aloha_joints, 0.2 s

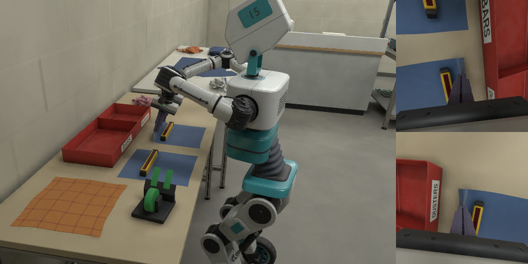R joints 103 30 -112 89 89 -62 -46, 579 -133 51, 29 8 -95, -92 -25 -30, 2. L joints 108 3 -117 80 95 -68 2, 541 1 51, 29 8 -95, 92 26 30, 2. Torso joints 291. Base. Camera -272 1360 770, 36 -84 -42, -91 -41 5
[1.881, 0.045, -2.049, 1.404, 1.656, -1.180, 0.027, 0.01, 1.799, 0.526, -1.956, 1.554, 1.559, -1.086, -0.797, 0.01, 0.291, 0.000, 0.000, 0.000]

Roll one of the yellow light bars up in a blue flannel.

[1.943, 0.013, -2.097, 1.549, 1.538, -1.156, 0.231, 0.02, 1.839, 0.618, -2.009, 1.754, 1.383, -0.982, -0.620, 0.02, 0.294, 0.000, 0.000, 0.000]
